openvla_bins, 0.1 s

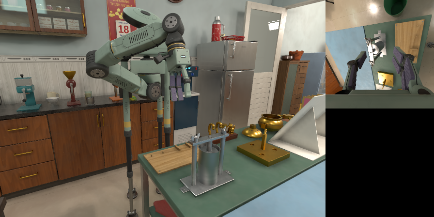R 67 -47 609, 12 99 -7, -34 11 93, 70. Base. Camera 397, -1 -97 -26

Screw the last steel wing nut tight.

done
